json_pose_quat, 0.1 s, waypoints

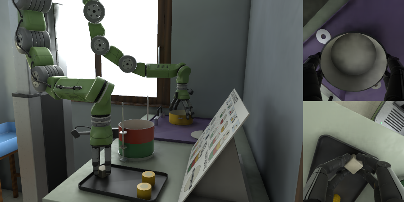R 455 -298 26, 0 0 -100, -54 84 0, 10, tips 19 -13 146, 18 13 146, -18 13 146, -18 -14 146. L 504 407 52, 0 0 -100, 86 -51 0, 126, tips 18 74 145, 18 -74 145, -18 -73 145, -18 74 145. Base. Camera 878 -874 384, -40 90 -19, 91 40 1
{"right": {"position": [0.455, -0.298, 0.026], "rotation": [0.001, -0.281, 0.960, -0.001], "gripper": 0.010, "thumb": [0.019, -0.013, 0.146], "index": [0.018, 0.013, 0.146], "middle": [-0.018, 0.013, 0.146], "ring": [-0.018, -0.014, 0.146]}, "left": {"position": [0.504, 0.407, 0.052], "rotation": [0.001, -0.868, -0.497, -0.001], "gripper": 0.126, "thumb": [0.018, 0.074, 0.145], "index": [0.018, -0.074, 0.145], "middle": [-0.018, -0.073, 0.145], "ring": [-0.018, 0.074, 0.145]}, "base": [0.000, 0.000, 0.000]}

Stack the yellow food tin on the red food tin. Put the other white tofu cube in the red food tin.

{"right": {"position": [0.455, -0.298, 0.046], "gripper": 0.000, "thumb": [0.019, -0.011, 0.145], "index": [0.018, 0.009, 0.145], "middle": [-0.018, 0.009, 0.145], "ring": [-0.018, -0.010, 0.145]}, "left": {"position": [0.504, 0.407, 0.072], "rotation": [-0.003, -0.868, -0.497, 0.000], "gripper": 0.116, "thumb": [0.018, 0.041, 0.151], "index": [0.018, -0.021, 0.150], "middle": [-0.018, -0.021, 0.150], "ring": [-0.018, 0.021, 0.150]}}
